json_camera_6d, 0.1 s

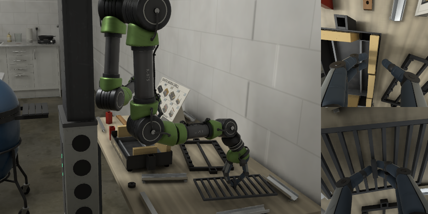R 294 299 1460, -9 96 25, -99 -6 -14, 5, tips 0 -12 144, 12 11 146, -12 11 146. L -49 76 1949, -6 96 26, 95 -3 32, 33, tips 0 26 146, 12 -24 147, -12 -24 146. Base. Camera 728, 2 -96 -26
{"right": {"position": [0.294, 0.299, 1.460], "rotation": [0.122, 0.264, -0.957, -0.988, -0.056, -0.142], "gripper": 0.005, "thumb": [0.000, -0.012, 0.144], "index": [0.012, 0.011, 0.146], "middle": [-0.012, 0.011, 0.146]}, "left": {"position": [-0.049, 0.076, 1.949], "rotation": [-0.319, -0.266, 0.910, 0.946, -0.026, 0.324], "gripper": 0.033, "thumb": [0.000, 0.026, 0.146], "index": [0.012, -0.024, 0.147], "middle": [-0.012, -0.024, 0.146]}, "base": [0.000, 0.000, 0.000]}

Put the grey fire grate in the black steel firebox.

{"right": {"position": [0.301, 0.256, 1.469], "rotation": [-0.069, 0.265, -0.962, -0.993, -0.115, 0.040], "gripper": 0.000, "thumb": [0.000, 0.018, 0.125], "index": [0.012, -0.013, 0.133], "middle": [-0.012, -0.014, 0.132]}, "left": {"position": [-0.028, 0.047, 1.948], "rotation": [-0.302, -0.279, 0.912, 0.952, -0.033, 0.305], "gripper": 0.041, "thumb": [0.000, 0.030, 0.146], "index": [0.012, -0.028, 0.147], "middle": [-0.012, -0.029, 0.146]}, "base": [0.000, 0.000, 0.000]}
